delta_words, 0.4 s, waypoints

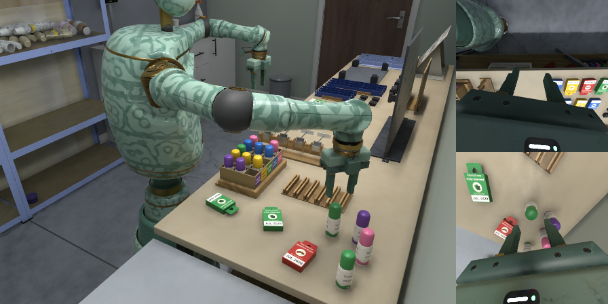R 282 541 779, 1 100 2, 97 -1 23, 50. L 128 507 1565, 0 100 2, 71 -2 71, 50. Base. Camera 697, -1 48 88, 100 2 0

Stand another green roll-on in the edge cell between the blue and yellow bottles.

R left 1 down 73 away 6 L right 0 B500500500
